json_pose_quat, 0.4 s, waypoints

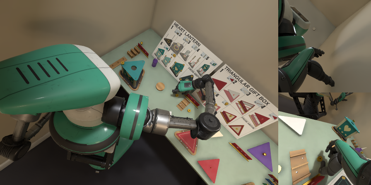R 356 -473 43, -1 1 -100, -14 99 1, 20, tips 17 22 107, 17 72 108, 7 43 74, -10 40 66, -22 39 60. L 223 304 240, 53 65 54, 3 62 -78, 96, tips 15 12 123, 21 -106 124, 4 -106 125, -13 -107 122, -28 -104 102. Base. Camera -99 -195 945, 40 0 -92, 22 -97 10
{"right": {"position": [0.356, -0.473, 0.043], "rotation": [0.004, 0.071, -0.997, -0.005], "gripper": 0.020, "thumb": [0.017, 0.022, 0.107], "index": [0.017, 0.072, 0.108], "middle": [0.007, 0.043, 0.074], "ring": [-0.010, 0.040, 0.066], "little": [-0.022, 0.039, 0.060]}, "left": {"position": [0.223, 0.304, 0.240], "rotation": [0.867, -0.413, 0.243, -0.133], "gripper": 0.096, "thumb": [0.015, 0.012, 0.123], "index": [0.021, -0.106, 0.124], "middle": [0.004, -0.106, 0.125], "ring": [-0.013, -0.107, 0.122], "little": [-0.028, -0.104, 0.102]}, "base": [0.000, 0.000, 0.000]}

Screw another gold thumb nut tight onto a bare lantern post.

{"right": {"position": [0.357, -0.473, -0.006], "rotation": [0.004, 0.075, -0.997, 0.006], "ring": [-0.010, 0.040, 0.065]}, "left": {"rotation": [0.868, -0.413, 0.243, -0.133]}}
